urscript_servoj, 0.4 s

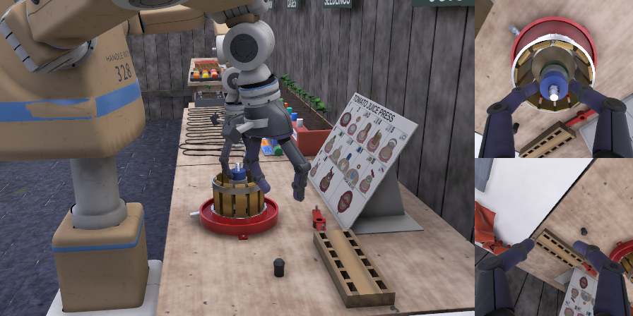R joints 118 52 -115 124 -73 2 33, 375 -321 256, 21 2 -98, -59 80 -11, 56, tips 0 -37 146, 0 36 146. L joints 99 5 -118 101 -62 3 50, 340 101 139, 0 0 -100, 70 71 0, 45, tips 0 31 146, 0 -30 146. Torso joints 592. Base. Camera 252 -998 533, 7 95 -31, 100 -9 -2
servoj([2.0674, 0.9092, -2.0128, 2.1622, -1.2746, 0.0276, 0.5704]) # right
rq_move(141) # right
set_thumb([0.000, -0.037, 0.146]) # right
set_index([0.000, 0.036, 0.146]) # right
servoj([1.7289, 0.0857, -2.0515, 1.7665, -1.0828, 0.0559, 0.8796]) # left
rq_move(164) # left
set_thumb([0.000, 0.031, 0.146]) # left
set_index([0.000, -0.030, 0.146]) # left
set_torso([0.592])
set_base([0.000, 0.000, 0.0000])

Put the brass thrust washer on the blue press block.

servoj([2.0731, 0.9087, -2.0104, 2.1631, -1.2783, 0.0338, 0.5722]) # right
rq_move(140) # right
servoj([1.8477, 0.1702, -2.0092, 1.8914, -1.1178, 0.1274, 0.9671]) # left
rq_move(163) # left
set_index([0.000, -0.031, 0.146]) # left
set_torso([0.590])
set_base([0.000, 0.000, -0.0002])
